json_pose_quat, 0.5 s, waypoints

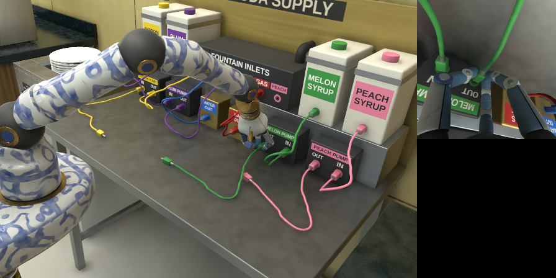R 665 -262 52, 45 4 -89, -1 100 4, 9, tips 0 -26 146, 5 2 147, -5 2 147. Base. Camera -230 -817 648, 66 57 -49, 67 -74 4
{"arm": {"position": [0.665, -0.262, 0.052], "rotation": [0.233, 0.001, 0.972, 0.019], "gripper": 0.009, "thumb": [0.000, -0.026, 0.146], "index": [0.005, 0.002, 0.147], "middle": [-0.005, 0.002, 0.147]}, "base": [0.000, 0.000, 0.000]}

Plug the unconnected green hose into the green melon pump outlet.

{"arm": {"position": [0.686, -0.259, 0.052], "gripper": 0.023, "thumb": [0.000, -0.004, 0.136], "index": [-0.024, -0.014, 0.122], "middle": [0.024, -0.014, 0.122]}}
